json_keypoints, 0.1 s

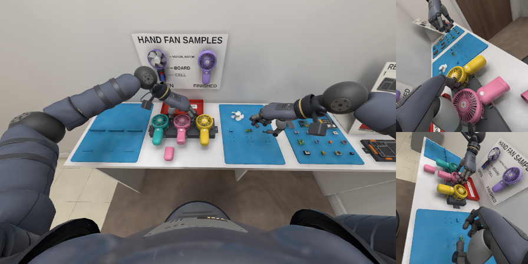R 400 -250 124, 0 0 -100, 61 79 0, 15, tips 18 26 106, 17 68 108, 6 43 74, -10 40 66, -21 39 60. L 507 55 70, 0 1 -100, 6 100 1, 70, tips 15 -4 124, 24 -89 125, 6 -89 125, -9 -40 58, -21 -41 53. Base. Head -2 55. Camera 123 -2 522, 57 -2 -82, -4 -100 0
{"right": {"points": [400.4, -250.4, 244.0, 389.5, -263.8, 124.0, 410.7, -236.5, 124.0], "thumb": [17.5, 26.2, 105.8], "index": [17.2, 68.4, 107.5], "middle": [6.4, 43.2, 74.1], "ring": [-9.7, 40.0, 66.1], "little": [-21.4, 39.2, 59.6]}, "left": {"points": [507.1, 53.8, 189.6, 509.4, 99.6, 69.9, 504.3, 9.6, 69.3], "thumb": [14.6, -3.5, 124.5], "index": [24.3, -88.7, 125.4], "middle": [6.3, -88.8, 125.1], "ring": [-9.4, -39.8, 58.1], "little": [-21.3, -40.6, 53.0]}, "base": [0.0, 0.0, 0.000], "head": [-0.035, 0.959]}

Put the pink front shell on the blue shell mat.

{"right": {"points": [400.2, -250.3, 244.1, 389.3, -263.8, 124.1, 410.6, -236.3, 124.1], "thumb": [17.5, 27.1, 105.4], "index": [17.2, 68.3, 107.5], "middle": [6.5, 43.2, 74.2], "ring": [-9.8, 40.1, 65.3], "little": [-21.2, 39.3, 59.7]}, "left": {"points": [506.2, 53.9, 194.4, 508.1, 92.1, 74.6, 503.9, 17.0, 74.2], "thumb": [17.4, -41.6, 118.6], "index": [22.7, -69.1, 124.3], "middle": [6.1, -70.1, 122.1], "ring": [-10.4, -40.8, 57.1], "little": [-21.3, -41.6, 50.9]}, "base": [0.1, 0.0, 0.000], "head": [-0.033, 0.958]}
